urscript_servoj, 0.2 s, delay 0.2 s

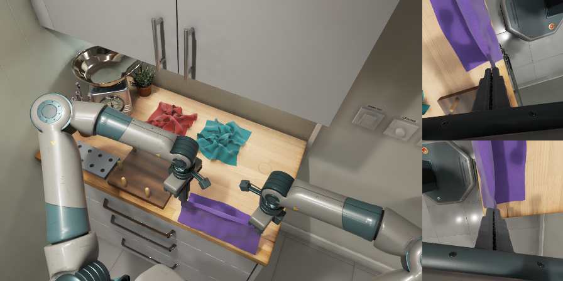R joints 128 31 -109 123 -61 75 8, 450 -109 150, -1 0 -100, 97 -25 -1, 2. L joints 128 38 -109 127 -63 78 -19, 443 154 148, -1 1 -100, -99 17 1, 2. Torso joints 649. Base. Camera 19 -74 1092, 57 20 -79, 41 -91 6
servoj([2.2323, 0.5410, -1.9056, 2.1533, -1.0690, 1.3092, 0.1345]) # right
rq_move(251) # right
servoj([2.2257, 0.6552, -1.8980, 2.2090, -1.0954, 1.3662, -0.3278]) # left
rq_move(251) # left
set_torso([0.649])
set_base([0.000, 0.000, 0.0000])

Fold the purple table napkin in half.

servoj([2.1323, 0.5157, -1.9564, 2.0346, -1.1665, 1.2909, 0.0525]) # right
rq_move(246) # right
servoj([2.1352, 0.6281, -1.9556, 2.0994, -1.1950, 1.3328, -0.4041]) # left
rq_move(250) # left
